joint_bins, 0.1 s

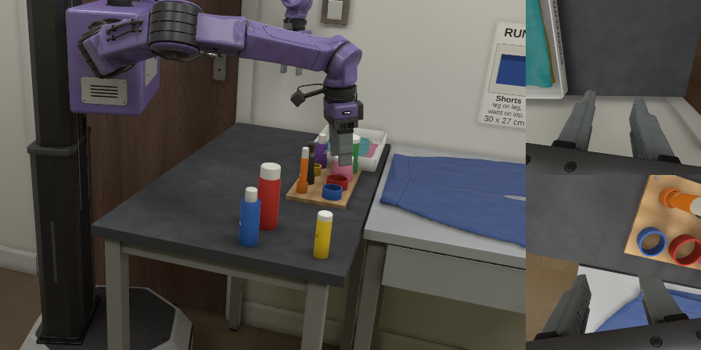R joints 121 53 52 84 -47 -85 41, 589 -351 138, 14 3 -99, -13 99 2, 54. L joints 154 17 13 97 -3 -73 99, 518 244 212, 0 0 -100, -88 47 0, 40. Torso joints 697. Base. Camera 368 -1539 517, 5 94 -34, 100 -2 7

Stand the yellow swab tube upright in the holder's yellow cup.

129 133 127 125 129 124 127 143 128 128 128 128 128 128 128 109 128 128 128 128
